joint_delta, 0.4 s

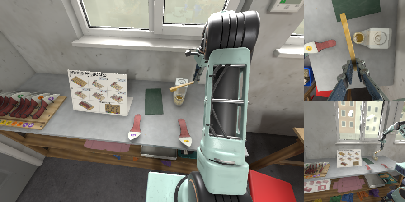R joints -4 42 -17 71 11 68 67, 629 -68 270, 0 -1 -100, 99 17 0, 13. Torso joints 408. Base. Head 6 49. Camera -2 142 762, 66 7 -75, 10 -99 0

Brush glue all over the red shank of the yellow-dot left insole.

R377507428522388450614497 B500500500 E499500
